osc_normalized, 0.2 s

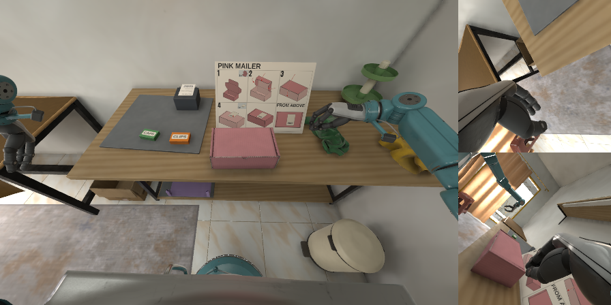R 574 -282 167, 14 52 -84, 22 81 54, 0, tips 14 40 124, 21 49 125, 4 49 125. L 379 616 168, -79 7 -61, -54 -54 64, 24, tips 15 -27 124, 21 -67 126, 4 -66 126. Base. Head 2 53. Camera 164 2 540, 61 2 -79, 3 -100 0

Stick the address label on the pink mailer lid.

[0.000, 0.000, 0.000, 0.000, 0.000, 0.000, 1.00, 0.000, 0.000, 0.000, 0.000, 0.000, 0.000, 0.000, 0.008, -0.001, 0.000, 0.000, 0.000, 0.000, 0.000, 0.000, 0.51, 0.000, 0.000, 0.000, 0.000, 0.000, 0.000, 0.000, 0.000, 0.000, 0.047, 0.033, -0.043, 0.000, 0.000]
